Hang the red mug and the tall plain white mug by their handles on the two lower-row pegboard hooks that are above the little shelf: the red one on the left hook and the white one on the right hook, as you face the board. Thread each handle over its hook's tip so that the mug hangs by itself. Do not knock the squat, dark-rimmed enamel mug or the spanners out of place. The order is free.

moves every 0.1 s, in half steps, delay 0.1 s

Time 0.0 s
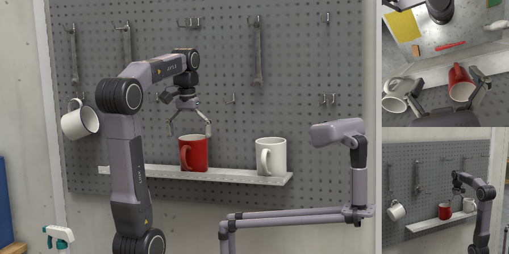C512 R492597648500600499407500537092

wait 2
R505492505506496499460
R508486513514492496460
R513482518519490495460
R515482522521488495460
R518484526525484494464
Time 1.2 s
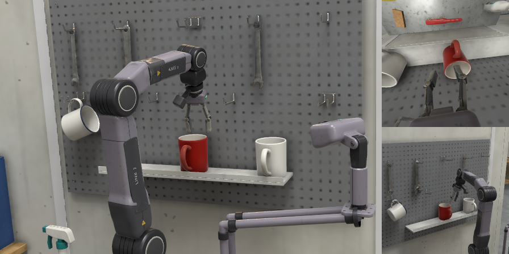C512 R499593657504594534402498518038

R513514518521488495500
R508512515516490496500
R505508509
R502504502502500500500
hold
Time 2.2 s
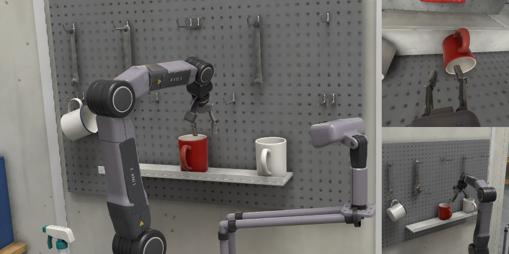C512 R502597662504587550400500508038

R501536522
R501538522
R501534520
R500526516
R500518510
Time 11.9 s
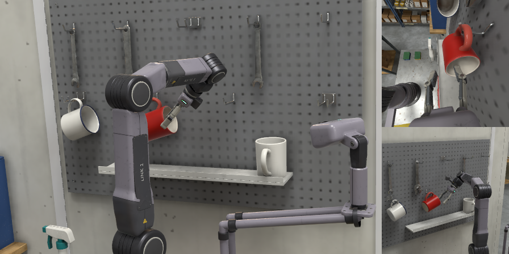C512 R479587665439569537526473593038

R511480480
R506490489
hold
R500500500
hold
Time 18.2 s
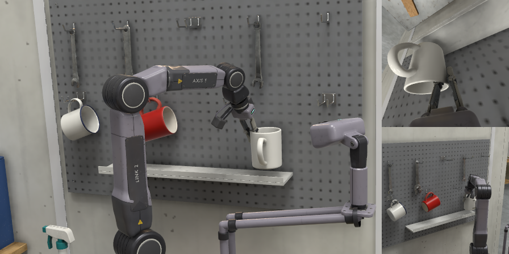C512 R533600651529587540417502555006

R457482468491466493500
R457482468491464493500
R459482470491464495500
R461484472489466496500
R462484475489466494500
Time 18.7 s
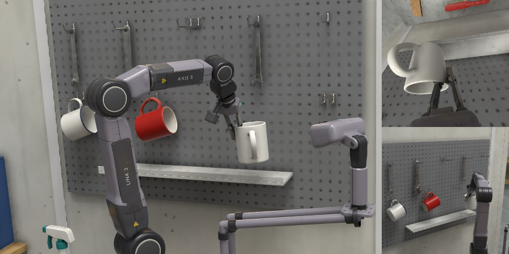C512 R521595643519589541404509525006

R464482477491464493500
R466482479491464495500
R467482481491464495500
R469484482491464493500
R471484484491466493500
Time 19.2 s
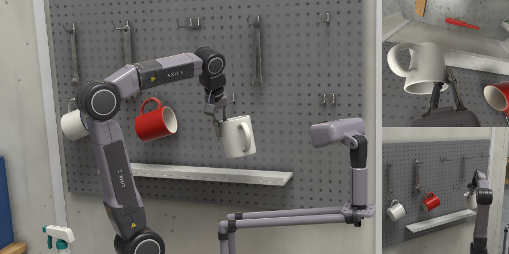C512 R512591637510592538402515491006

R472482486491466493500
R472482490491464495500
R475482494491464495500
R477482495491464495500
R479482497491464493500
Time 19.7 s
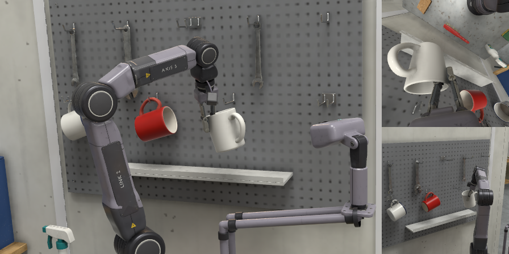C512 R504586634503594533411517458006

R480482501491464493500
R482482503491466495500
R483482507491466495500
R485482508491464493500
R486480512493464493500
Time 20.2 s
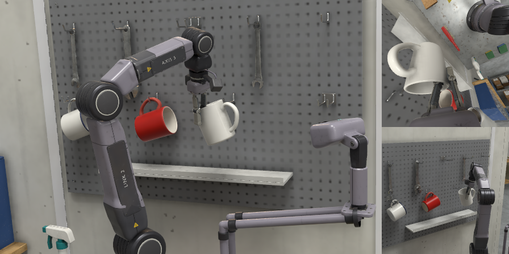C512 R499582635498597525431516430006

R488480514493466495500
R490482516493468495500
R490484516493470495500
R494486513493474495500
R496488511495480497500
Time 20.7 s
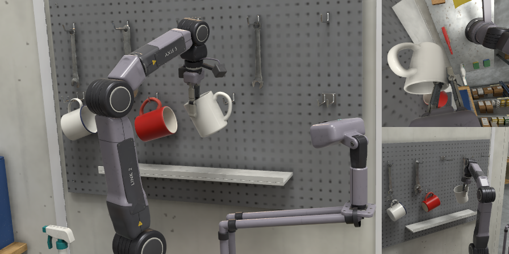C512 R496577639496599516456513411006

R497494507498490498500
hold
R500498500
R500498500502500500500
hold
hold
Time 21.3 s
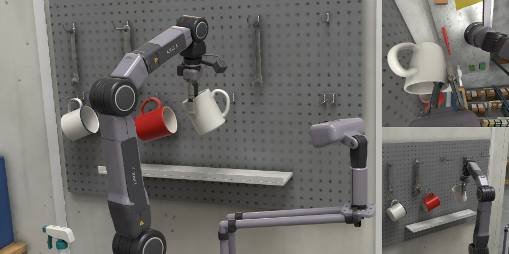C512 R496576640495599515462512408006

R505498505
R508498511500502502500
R509500517
R507500521502500502500
R507502521
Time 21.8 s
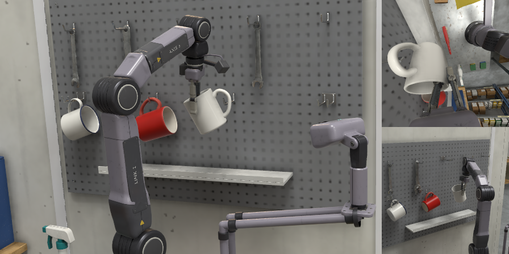C512 R497576642494599515461511408006

R507506521
R505510521499502494500
R505512519498504490500
R505516517499506482500
R502520516498508476500
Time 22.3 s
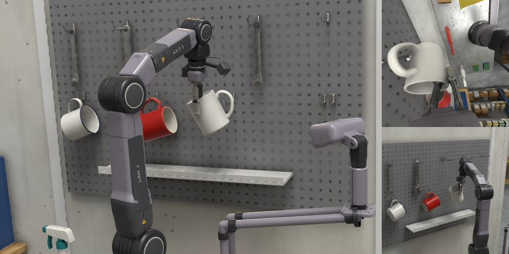C512 R499579648497599514461512409006

R502520514495508470500
R504520514493510469500
R506522513495510468500
R508522513495510468500
R508520511493510469500
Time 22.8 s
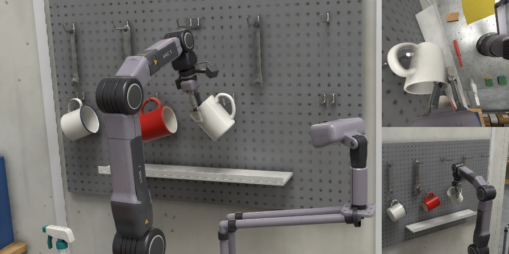C512 R500585651524597509457519412006

R510520511492510471500
R511520508492510471500
R511520504491510469500
R510518502491510469500
R512516502492510471500
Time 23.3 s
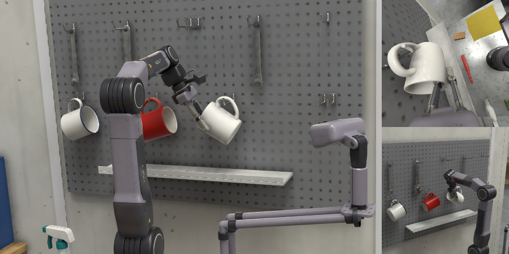C512 R503591654551586498455524414006

R510512500492508477500
R508510499493506483500
R504504499496502488500
hold
R500500500
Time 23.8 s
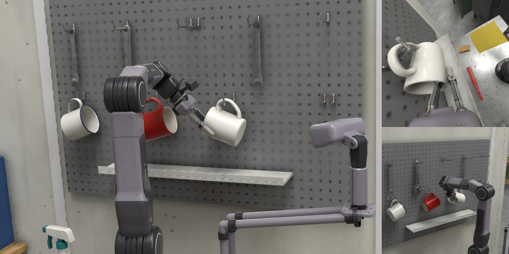C512 R506594654566574489455528415006

R500500500500500500500
R500500500500500500532
hold
hold
hold
hold
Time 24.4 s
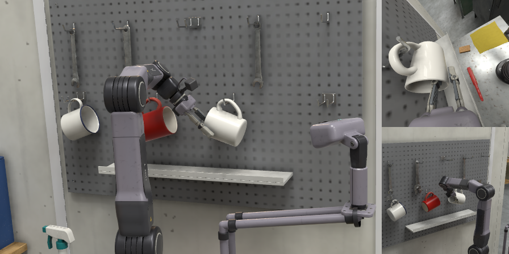C512 R506594654566574489455528415018

hold
hold
hold
R498500500
R490490502
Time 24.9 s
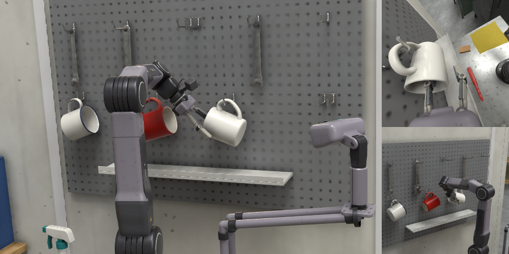C512 R506594654566574489455528415038

R483480505
R475468506
R468462505
R467462497
R470466486
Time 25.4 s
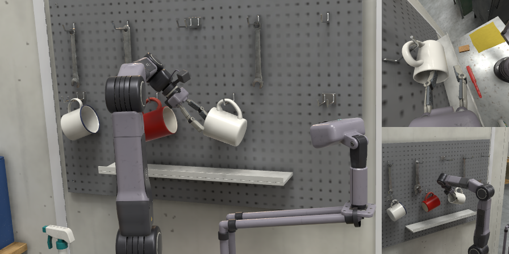C512 R501588655566574489455528415038

R475472467
R480478448500500502540
R484484438498500502540
R486486435498502500540
R489490443500502500540
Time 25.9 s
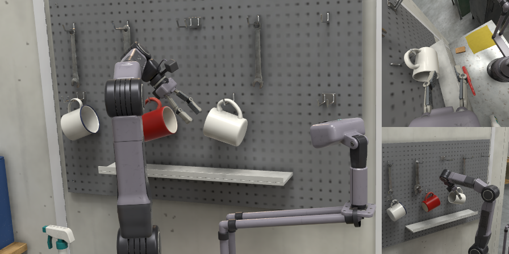C512 R494581645566575489455527415043

R493492457500500500540
R496496476500500500533
hold
R500500500
hold
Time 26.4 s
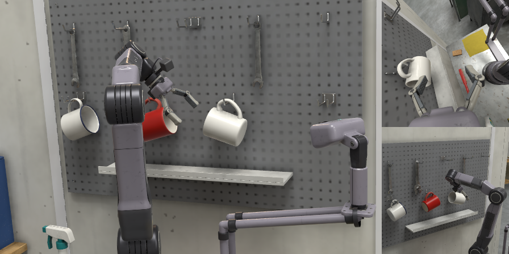C512 R493579635566574489454527415085

hold
hold
hold
hold
hold
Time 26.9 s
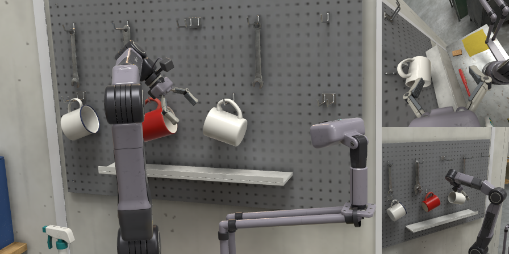C512 R493579635566574488454527415092

hold
hold
hold
hold
hold
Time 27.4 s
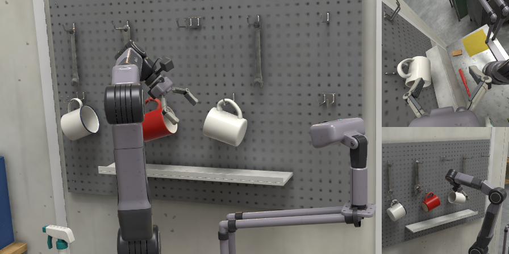C512 R493579635566574488454527415092

done
